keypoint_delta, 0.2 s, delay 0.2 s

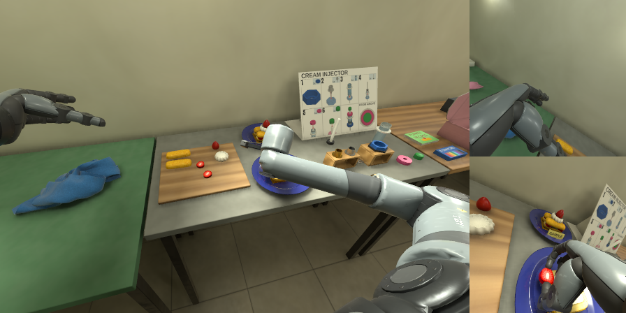R 117 470 517, -7 100 2, 32 0 95, 14, tips 17 24 107, 26 66 110, 6 44 73, -13 40 66. L -309 171 351, 45 52 73, 83 5 -55, 96, tips 17 13 122, 29 -106 123, 6 -107 125, -18 -107 121. Base. Head -23 39. Camera 503, 0 63 78, 100 0 0

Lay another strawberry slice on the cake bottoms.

R499482500502501504499501496t500501500i500498499m500500499r500500500 L500500500
